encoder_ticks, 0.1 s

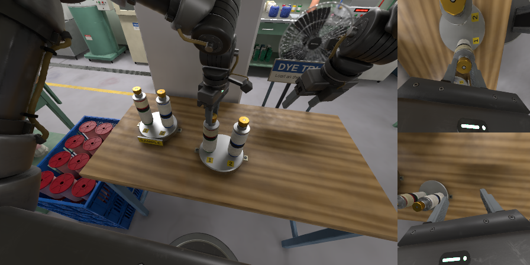R joints 138 31 -125 113 -58 16 -24, 546 -219 273, 33 9 -94, 26 -97 0, 74. L joints 130 1 -124 98 -52 36 -104, 500 41 214, 0 0 -100, -93 36 0, 30. Torso joints 665. Base. Head 11 49. Camera 127 14 558, 65 12 -75, 19 -98 0
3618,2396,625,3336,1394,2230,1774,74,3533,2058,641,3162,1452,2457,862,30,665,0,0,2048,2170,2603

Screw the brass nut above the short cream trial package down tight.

3618,2396,625,3337,1393,2230,1775,74,3540,2054,629,3166,1471,2460,767,0,665,0,0,2048,2170,2603
